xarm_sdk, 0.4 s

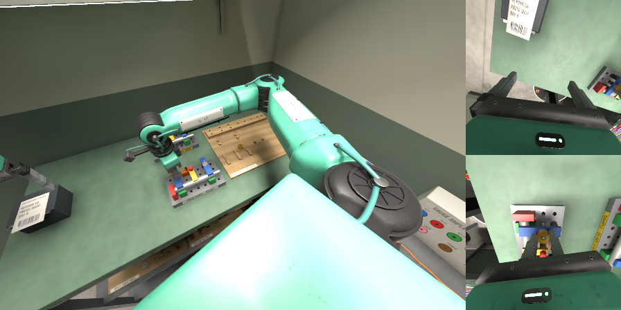R 514 -99 961, 0 -1 -100, 100 0 0, 25. L 566 238 1093, 0 0 -100, 0 -100 0, 110. Base. Head -40 48. Camera 116 -50 1440, 51 -43 -75, -64 -77 0
right.set_servo_cartesian([514.5, -98.5, 960.8, 180.0, 0.4, 90.0])
right.set_gripper_position(194)
left.set_servo_cartesian([566.3, 238.1, 1093.1, 180.0, 0.1, 0.0])
left.set_gripper_position(850)
base.move(0.0, 0.0, 0.0)
head.move(-39.8, 48.3)

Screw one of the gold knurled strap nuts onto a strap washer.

right.set_servo_cartesian([514.6, -97.8, 960.3, 179.6, 0.1, 107.5])
right.set_gripper_position(279)
left.set_servo_cartesian([566.3, 238.3, 1093.1, 180.0, 0.1, 0.0])
base.move(0.0, 0.1, 0.0)
